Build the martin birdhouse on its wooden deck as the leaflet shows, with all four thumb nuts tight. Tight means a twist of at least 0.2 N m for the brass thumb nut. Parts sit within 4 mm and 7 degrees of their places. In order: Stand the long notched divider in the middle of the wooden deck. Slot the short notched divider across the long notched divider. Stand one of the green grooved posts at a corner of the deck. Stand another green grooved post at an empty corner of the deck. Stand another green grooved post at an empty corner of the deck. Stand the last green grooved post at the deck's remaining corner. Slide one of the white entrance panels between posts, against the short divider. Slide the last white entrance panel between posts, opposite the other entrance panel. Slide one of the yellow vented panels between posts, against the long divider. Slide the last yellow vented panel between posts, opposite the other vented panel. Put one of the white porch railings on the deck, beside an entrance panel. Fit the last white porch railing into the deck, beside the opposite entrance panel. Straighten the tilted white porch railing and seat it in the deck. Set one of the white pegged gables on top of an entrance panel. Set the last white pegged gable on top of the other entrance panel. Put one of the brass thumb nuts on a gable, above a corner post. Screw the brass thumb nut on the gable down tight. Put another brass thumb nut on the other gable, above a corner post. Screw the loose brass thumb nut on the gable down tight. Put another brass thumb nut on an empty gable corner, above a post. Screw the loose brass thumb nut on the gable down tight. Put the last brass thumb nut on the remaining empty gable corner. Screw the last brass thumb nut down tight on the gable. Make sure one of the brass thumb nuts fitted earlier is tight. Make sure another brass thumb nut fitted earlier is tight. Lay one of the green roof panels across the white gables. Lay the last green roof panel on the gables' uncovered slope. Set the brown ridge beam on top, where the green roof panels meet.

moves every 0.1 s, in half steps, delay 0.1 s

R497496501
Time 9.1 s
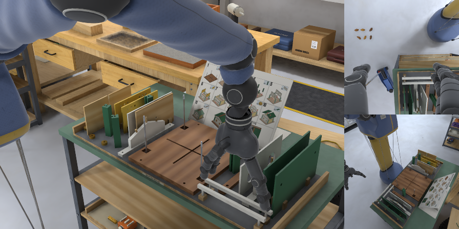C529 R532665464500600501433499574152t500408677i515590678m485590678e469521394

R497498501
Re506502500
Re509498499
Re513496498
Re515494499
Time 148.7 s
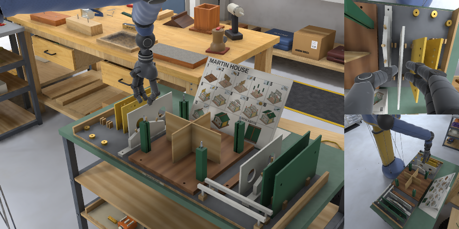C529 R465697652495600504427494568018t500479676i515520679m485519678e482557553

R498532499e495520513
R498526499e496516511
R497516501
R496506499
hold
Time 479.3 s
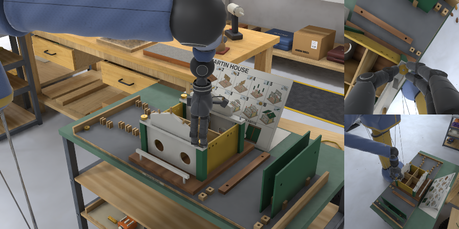C529 R519689560500600499455499411014t500483676i515520678m485520678e506556463

R501498498501594498500t500511495
R501498498500594500500t500505498i500495498m500495498
R499498497500594500500t500499500i500501500m500501500
R499498497500558500500t500498500i500502500m500502500e500500500
R497498501500480500500t500497500i500503500m500503500
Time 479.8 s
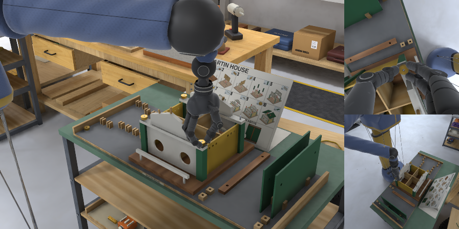C529 R519689559500600499405500470017t500482676i515521678m485521678e505559461

R496496505500424500500t500497500i500503500m500503500
R495496502500406500500e504490508
R495496502500404500500m500501500
R493496502500404500500t500498500i500499500
R491496501500404500500t500498500m500499500
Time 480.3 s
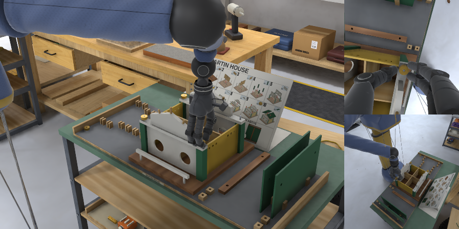C529 R519689560500600499459499409022t500479676i515524678m485524678e506556463

R491496501500406500500t500498500e502490507
R494496500500412500500t500503501i500497500m500496500e502488507
R496496501501440498500i500496500m500495500
Ri500496500m500495500
R497496501500530500500t500501500i500499500m500499500
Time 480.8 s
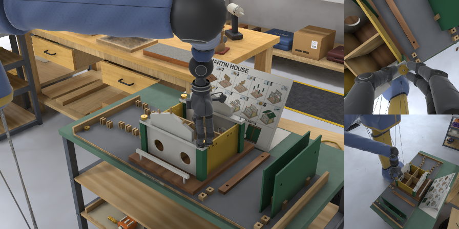C529 R518689560501600499520499402018t500480677i515521678m485521678e506554464

R502496501500574500500t500503498i500498499m500497499
R502498501500592500500t500508496i500494497m500493497e499510496
R500498500500594500500t500513494i500490496m500489495
R500496500500594500500m500488496
R499496497501594498500t500511496m500488496e498510493
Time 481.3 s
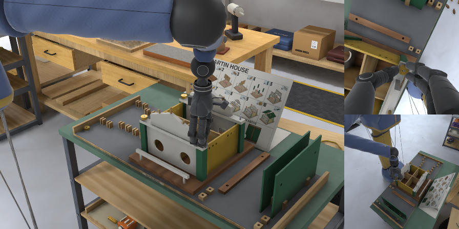C529 R519689560500600499443499418013t500483675i515518677m485521678e506557463

R499496497501594498500t500506498i500495499m500493498
R498496499500594500500t500501500i500501500m500499500
R498496499500570500500t500498500i500502500m500502500
R497496503500498500500t500497500i500503500m500503500e500498500
R496498505500432500500e504490512
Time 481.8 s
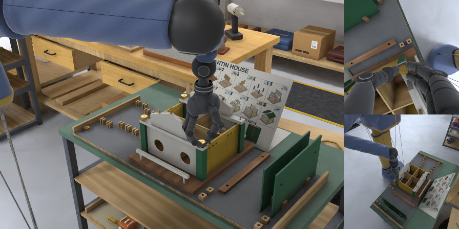C529 R519689559500600499407500463018t500481675i515520677m485523678e505559461

R496496505500408500500
R494496504500404500500m500499500
R493496502500404500500m500499500e501490504
R494496500500404500500
R494496500500406500500
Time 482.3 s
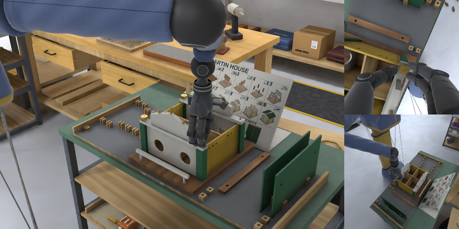C529 R519688560501600499473499404020t500480675i515522677m485523678e506555463

R491498501500408500500t500500501i500499501
R493496502500434500500t500502501i500497501e501492503
R496496501500466500500i500496501
Rt500500499i500499499m500498499
R497496501500498500500t500504498i500496498m500494498
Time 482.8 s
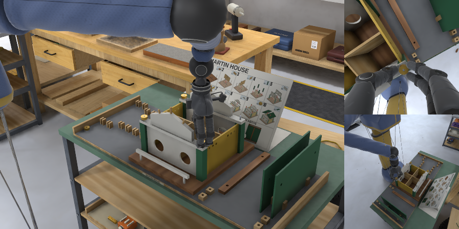C529 R518688560501600499523499403018t500481676i515521679m485523678e506554464

Rt500507497i500493497m500491498
Rt500504499i500496499m500495499
R497496501501502498500t500504499i500496499m500495499
R498496499501532498500t500505498i500494498m500493498
R500498500500570500500t500507497i500493497m500492497
R502498501500590500500t500508497i500492497m500491497e501512498
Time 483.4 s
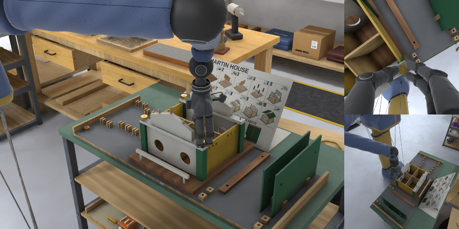C529 R518688560501600499505499400014t500483675i515520678m485520678e506555463

R503498499500594500500t500509496i500492497m500491497
R501498498500594500500
R501498498501594498500t500510496i500490497m500489496e499508496
R501498498501594498500t500507498i500494498m500493498
R499496497500594500500t500501500i500498500m500498500
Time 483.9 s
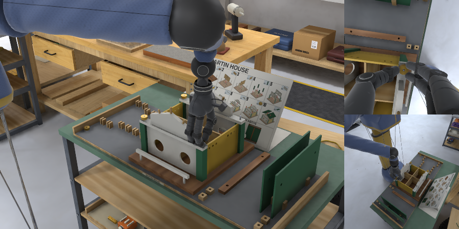C529 R519689560501600500425500434013t500484675i515520677m485520677e505558462

R499498497500580500500t500499500i500501500m500501500
R498498499498514499500t500497500i500502500m500503500
R497498503498442499500i500502500e504492512
R494498504500408500500
R494496504500404500500
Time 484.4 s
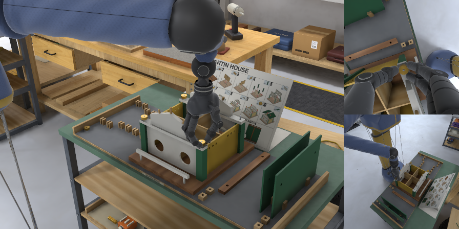C529 R519689560500600499418500443019t500481675i515522678m485523678e506558462

R493496502500404500500e504490506
R493496502500404500500
R493494502500406500500m500499500
R492496499500406500500t500498501e500494500
R494496500500426500500t500501501i500495500m500496500e501490503
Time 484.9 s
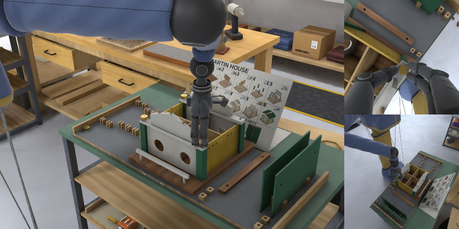C529 R518689560501600499495499400020t500480675i515523678m485523678e506555464

R496496501500462500500m500496500
R497498501500510500500m500495500
R500498500500560500500i500499500m500499500
R502496501500586500500t500505498i500496498m500495498
R502498501500594500500t500511495i500492496m500491496e499510496
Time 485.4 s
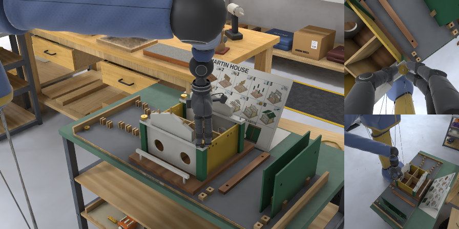C529 R518688560501600499492499400017t500481676i515520678m485521679e506556463

R501498498501596498500t500512495i500491496m500489496
R498496499501596498500t500512495i500490497m500488496
R499496497500594500500t500508497i500493498m500491497e498508493
R499496497500594500500t500503499i500498499m500497499
R498496499500590500500t500499500i500501500m500501500
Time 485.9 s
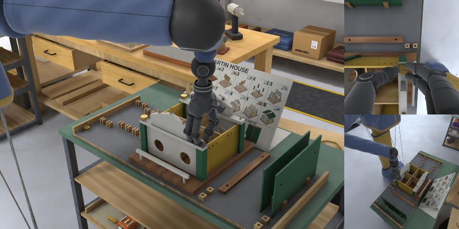C529 R519689559500600499416500445013t500483675i515518677m485520678e505558461

R497498501500528500500t500498500i500503500m500503500
R497498503500452500500t500498500m500503500e503496510
R496496505500412500500i500502500
R494496504500404500500t500499500
R493498502500404500500e504492508
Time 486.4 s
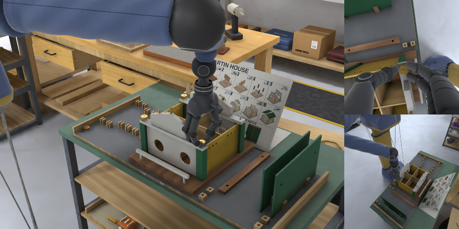C529 R519689560500600499427499431019t500481675i515522677m485524678e506557462

R493496502500404500500m500499500
R493494502500406500500
R493496502500406500500e502492501
R494498500500420500500t500501501i500501500m500495500
R496496501500454500500
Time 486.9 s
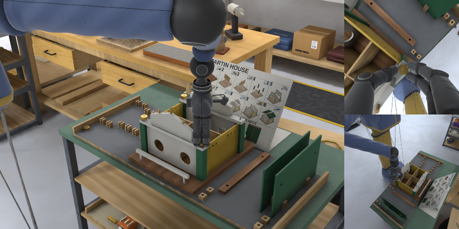C529 R518689560501600499509499400020t500480675i515522677m485523678e506555464

R496496501500482500500t500498501m500501500
Rt500501499i500498500m500499499
Rt500506497i500494498m500495497
R498496499501500498500t500512495i500490497m500490496
Rt500511496i500490497m500490497
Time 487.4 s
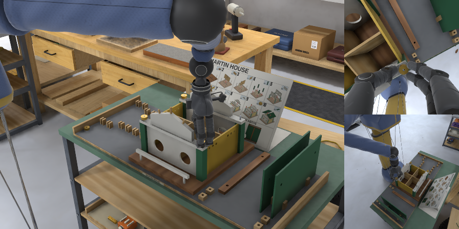C529 R518689560501600499523499403016t500483675i515521677m485521677e506554464

R497496501500500500500m500490497
R497496501500518500500t500510497i500492498
R500496500500556500500m500490497
R502498501500584500500t500510496i500491497e501508498
R503498499500594500500m500489497
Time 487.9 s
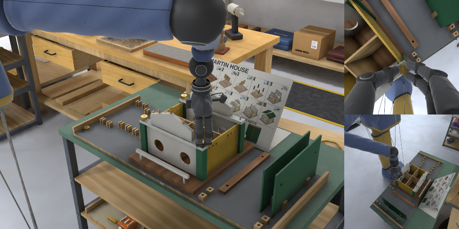C529 R518688560501600499495499400013t500484675i515519677m485520677e506555463

R501498498500594500500
R501498498500594500500e499510496
R501498498500594500500t500509497i500492498m500491497
R499498497498594499500t500504499i500497499m500496499
R499498497498592499500t500499500i500501500m500501500
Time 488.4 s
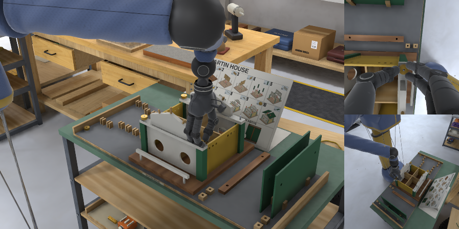C529 R519688560500600500418500442013t500484675i515519677m485520678e505558462

R498498499501544498500t500498500i500502500m500502500e499506497
R497498501501466498500t500497500i500502500m500502500
R494498504500418500500e504490512
R494498504500404500500
R494496504500404500500
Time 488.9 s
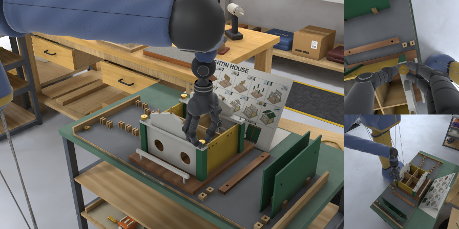C529 R519689560500600499425500434019t500481675i515522677m485523678e506557463

R494496500500404500500
R494496500500404500500i500499499e501488503
R492496499500406500500
R493494502500416500500t500501501i500497501
R495496502500446500500
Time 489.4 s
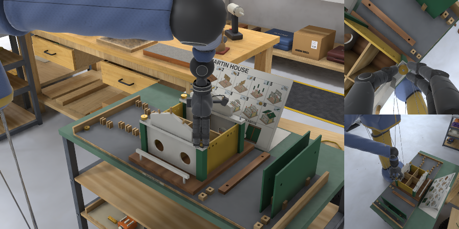C529 R518689560501600499505499400019t500480675i515522677m485523678e506555463

R497498501500488500500
R500498500500540500500i500500499m500499500e501502498
R500496500500580500500t500505498i500496498m500495499
R500498500501594498500t500509496i500494497m500492497
R501498498501594498500t500511495i500492497m500490497e499512496
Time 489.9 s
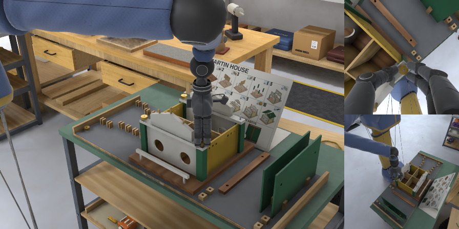C529 R518688560501600499481499402015t500483676i515520677m485522678e506556463

R499496497500594500500t500510495i500491497m500489496
R499498497500594500500t500510496m500490497
R499498497500594500500t500510496m500490497
R499498497500594500500
R498498499500576500500e500504500
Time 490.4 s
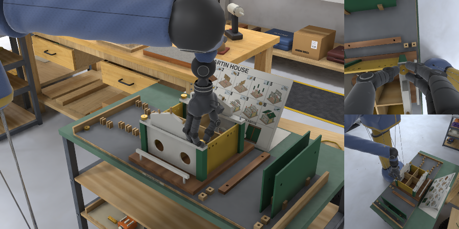C529 R519689559500600499411500455012t500484675i515518677m485520677e505559461

R497498501500538500500
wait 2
Rt500508497i500494498m500492497
Rt500503499i500498499m500497499
Rt500499500i500501500m500501500
Rt500498500i500502500m500502500
Rt500498500i500502500m500502500
hold
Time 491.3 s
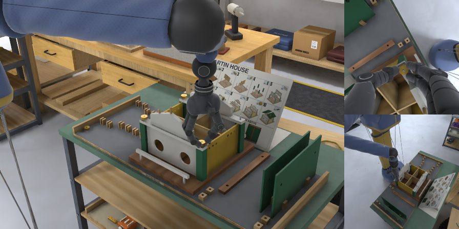C529 R519689559500600499402500479017t500482675i515520677m485523677e505559461

R496496501500494500500
R495496502500462500500
R496496505500426500500m500499500
R496496505500408500500m500498500e503494510
R495496502501404498500
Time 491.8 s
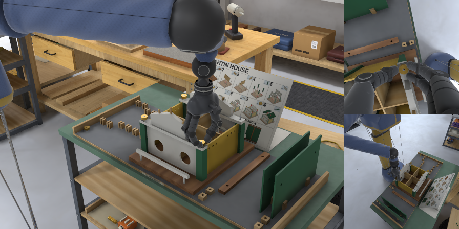C529 R519689560500600499423499437018t500481675i515522677m485523677e506558462

R495496502501404498500m500499500e502490505
R493498502500406500500
R493496502500406500500
R494496500500406500500e501488504
R494498500500424500500t500499501i500501501
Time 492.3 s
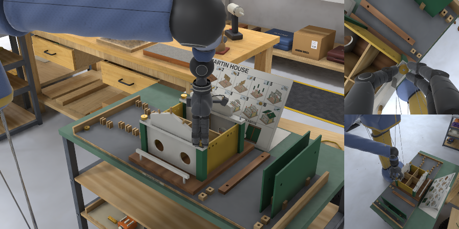C529 R518689560501600499503499400018t500481675i515522677m485522678e506555464

R496496501500456500500t500503499i500498500m500496499
R498496499500504500500t500509497i500494498m500492498
R500496500500556500500t500512495i500490497m500490497
R502498501500586500500t500506498i500495499m500493498
R503498499500594500500t500507498i500495499m500493498e501510498
